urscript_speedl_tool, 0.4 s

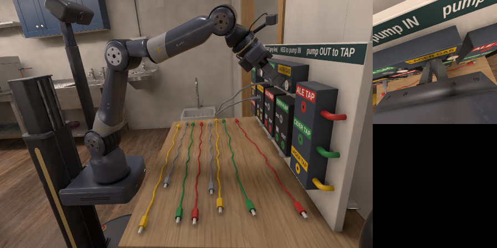R 247 109 593, 65 76 -6, -9 1 -100, 15. Base. Camera 404, -3 34 94, 99 10 0

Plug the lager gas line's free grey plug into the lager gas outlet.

speedl(in_tool([-0.021, 0.001, -0.019, 0.00, -0.01, 0.00]), a=5)
rq_move(255)
set_base([0.002, 0.000, 0.001])
